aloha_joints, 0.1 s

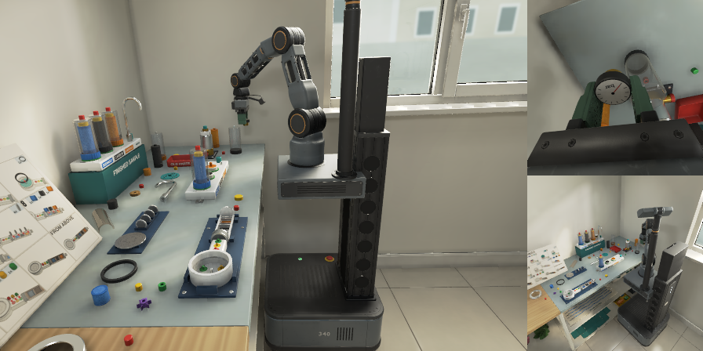R joints 45 11 112 0 57 -42, 344 -282 148, 0 -1 -100, 5 100 -1, 38. Torso joints 444. Base. Camera 166 1244 427, 5 -94 -35, -100 -4 -4
[0.779, 0.195, 1.948, -0.003, 0.991, -0.724, 0.41, 0.444, 0.000, 0.000, 0.000]

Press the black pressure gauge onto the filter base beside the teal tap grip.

[0.659, 0.127, 1.984, 0.009, 1.028, -0.597, 0.00, 0.444, 0.000, 0.000, 0.000]
